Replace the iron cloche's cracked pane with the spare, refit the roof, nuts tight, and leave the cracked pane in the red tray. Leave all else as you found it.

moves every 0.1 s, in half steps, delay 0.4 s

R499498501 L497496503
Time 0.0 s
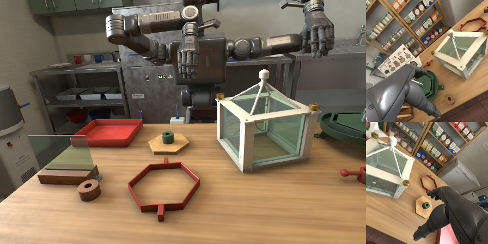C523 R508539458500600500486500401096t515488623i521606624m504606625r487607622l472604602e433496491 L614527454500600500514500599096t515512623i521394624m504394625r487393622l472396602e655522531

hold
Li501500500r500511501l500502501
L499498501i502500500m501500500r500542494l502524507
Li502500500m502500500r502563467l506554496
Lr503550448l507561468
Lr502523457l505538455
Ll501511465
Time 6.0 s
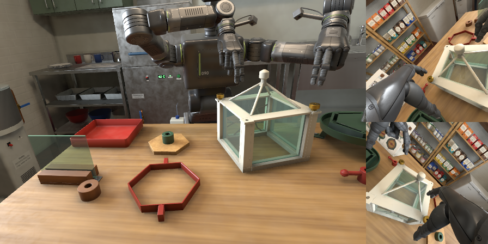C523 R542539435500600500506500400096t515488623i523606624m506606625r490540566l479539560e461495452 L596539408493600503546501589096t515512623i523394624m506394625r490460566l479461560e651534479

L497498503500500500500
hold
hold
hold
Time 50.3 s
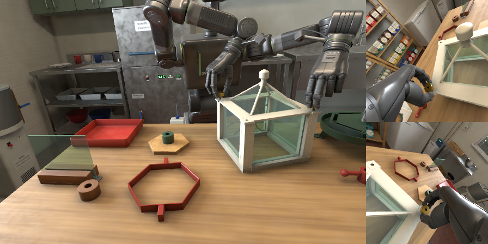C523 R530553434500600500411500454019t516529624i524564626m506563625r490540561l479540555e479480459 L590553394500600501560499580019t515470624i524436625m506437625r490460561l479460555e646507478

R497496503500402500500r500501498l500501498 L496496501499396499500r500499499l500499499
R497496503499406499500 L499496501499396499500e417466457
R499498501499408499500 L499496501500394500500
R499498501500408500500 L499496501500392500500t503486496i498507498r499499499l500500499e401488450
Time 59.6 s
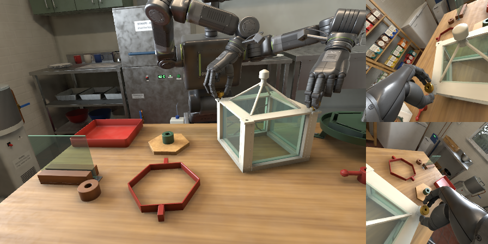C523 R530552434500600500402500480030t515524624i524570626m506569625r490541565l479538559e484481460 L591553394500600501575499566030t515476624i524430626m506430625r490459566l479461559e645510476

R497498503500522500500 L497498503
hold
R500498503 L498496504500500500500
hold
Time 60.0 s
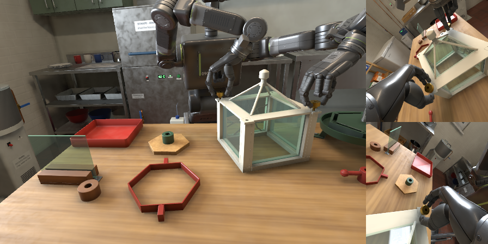C523 R530553434500600500411500545030t515524624i524570626m506569625r490540566l479539560e488485457 L590553394499600500599501512030t515476624i524430626m506430625r490460566l478461560e635515466

R497498500500498500500t500504500i500494500m500495500 L496498501500498500500t500496500i500506500m500505500
R496498501500496500500 L499498501500496500500
R497498503500492500500t500504500i500493500m500495500 L500498503499494499500t500496500i500506500m500505500
R500498503499492499500t499501500i500495500m500495500 L500496503499494499500t500496500i500505500m500505500
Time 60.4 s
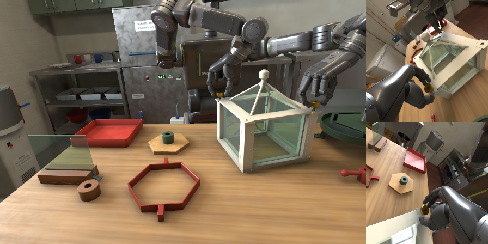C523 R530553434500600500416500554030t515524624i524570626m506569625r490540566l479539560e488485457 L590553394500600500600500503030t515476624i524430626m506430625r490460566l478461560e633516465

R499498501500484500500t500505499i499497499m500498499l500500499 L499496501500486500500t501499500i499502500m500501500
R499498501500468500500t500512497i499494498m500496498r500500497l500500497 L499498501500472500500t501492498i499505498m500503498r500500498l501500499
R499498501500446500500t501517495i498492497m500494497l501500497e500486508 L500498503500450500500t502485496i499507497m500506497r500500497l501500497e541486533
R497498503499420499500t501513496i499493498m500495498r500500497 L500496503500428500500t502483495i499509497m500507497r500500497
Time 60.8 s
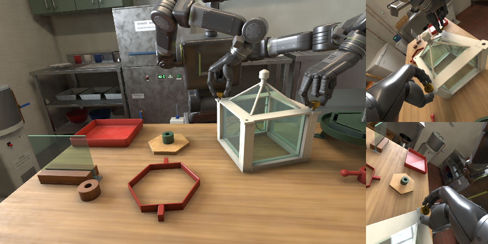C523 R530553434500600500415500552023t516527624i524565626m506565625r490540566l479539560e488485457 L590553394500600500600500505023t515473624i524435626m506435625r490460566l478461560e633516465

R497496503500402500500t502514496i499491497m500493497r500500497l501501498 L500496503500414500500i498510497m500508497r500500497l501500497
R497498503500394500500t502514496l501500498 L497496503500408500500r500500497l501500497e538464547
R497496503500394500500t502516496i498490497m500492497r500500497l500500498e457480513 L497496503499408499500r500500497
R497496503500394500500r500500497l500500498 L499496501499410499500r500500497l500500498
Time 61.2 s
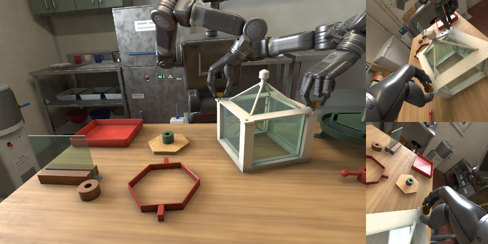C523 R530553434500600500405500532019t515529624i524563626m506563625r490540564l479539557e488484458 L590553394500600500597500524020t515471624i524436625m506436625r490460565l479461558e638515469

R497496503500394500500l500500498 L499496501500412500500m499508497r500499497l500500498
R499498501500396500500r500501498l500501498e423496506 L499496501500412500500e477442505
R499498501499398499500 L497496503500408500500
R497498503499398499500 L497496503500400500500r500499498l500499499
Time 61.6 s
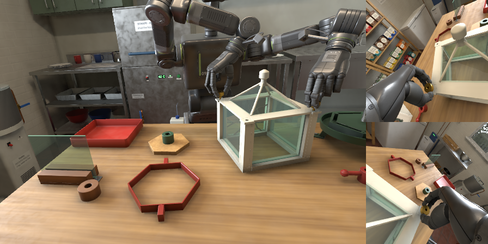C523 R530553434500600500407500464019t515529624i524563625m506563625r490540561l479540555e481480460 L590553394500600500566500575019t514470624i524436625m507436625r490460561l479461555e646507478

R497498503500400500500t502517495r499501499l500501499 L499496501500396500500e432450471
R497498503500402500500e402536509 L499496501500396500500
R497498503500408500500 L499496501499398499500r499499499l500499499
R499496501500408500500r500501499 L497496503500394500500
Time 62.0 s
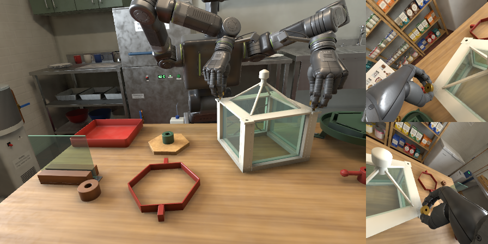C523 R530552434500600500454500411019t515529624i524563625m506563625r490541558l479541552e466479461 L590553394500600500512500599019t515470624i524436625m506437625r490459558l479461553e643497480

R499496501500410500500 L497498503500390500500e401496447
R499498501500410500500 L497498503501390499500
R499498501499414499500 L497498503501394499500
R499498501500426497500 L497500503500406500500e419532458
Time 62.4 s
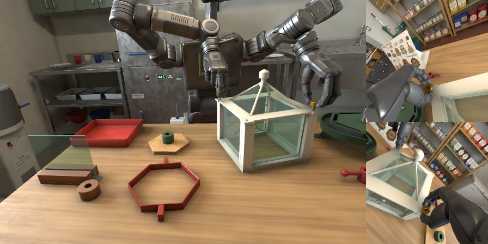C523 R530553434500600500511500401019t515529624i524563626m506563625r490541557l478542552e447485463 L590553394500600500453500588019t515470624i524437625m506437625r490459557l479460552e629488474

R499496501501444499500e479534498 L499496501500426500500
R500492503503470500500 L500492503500460500500
R500490503 L500488503
R501494504500498500500
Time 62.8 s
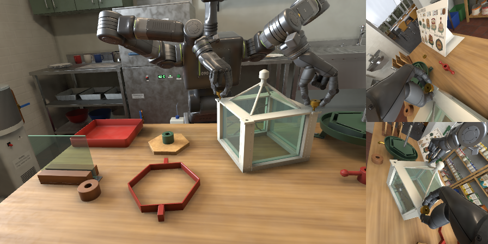C523 R529552434500600499572500431019t515529624i524563626m506563625r490542556l478542551e434496464 L590552394500600500403500524019t515471624i524437625m506437625r490458556l478459551e611490464

R501496501
Rt502512497i499492498m500495499r500501499l500500499 L501498501
Rt502511497
Rm500495498
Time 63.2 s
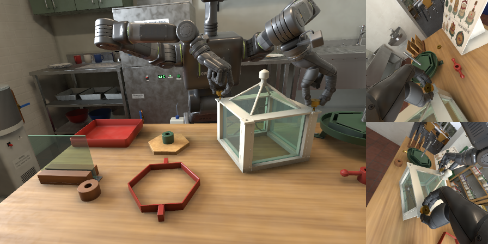C523 R529551434500600500588500452019t515529624i524563626m506563625r490542556l478542551e432500464 L590552394500600500400500490019t515471624i524437625m506437625r490458556l478459551e603493460

hold
R501498504 L503496503
R504498504
hold
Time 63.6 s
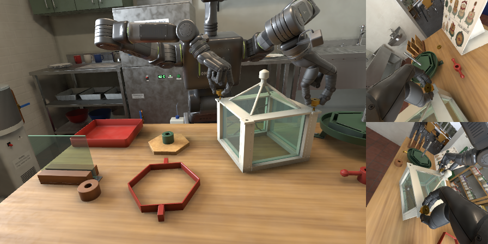C523 R529551434500600500588499452019t516529624i524563626m506563626r490543556l478542551e431500464 L590552394500600500400500491019t515471624i524437625m506437625r490458556l478459551e602493460

L503498503t500484495m500506498r500499499l500499500
hold
hold
R500492503 L500486503500502500500
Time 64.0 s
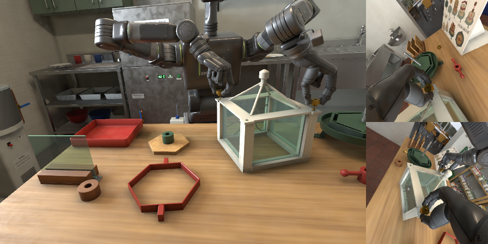C523 R529551434500600500588500452019t516529624i524563626m506563625r490543556l478542551e432500464 L590551394500600500400500491019t515471624i524437625m506437625r490458556l478459551e603493460

R500488503 L503478506500506500500
R499480501500504500500 L511474517500516500500
R496478501500508500500 L520478533500526500500
R486480499500514500500 L529484549500534500500
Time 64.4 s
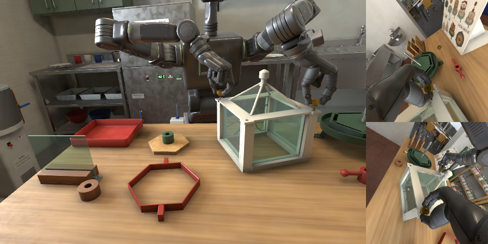C523 R530551434500600500588500452019t516529624i524563626m506563625r490543556l478542551e432500464 L590551394500600500400500491019t514470624i524437625m506437625r490457556l478458551e603493460

R475486499500518500500 L535490558500538500500
R461490496500520500500 L536496562500540500500e581472558
R454496494500522500500e471498527 L535496563500540500500e578478561
R452504495501522501500 L530498568500540500500e577486562
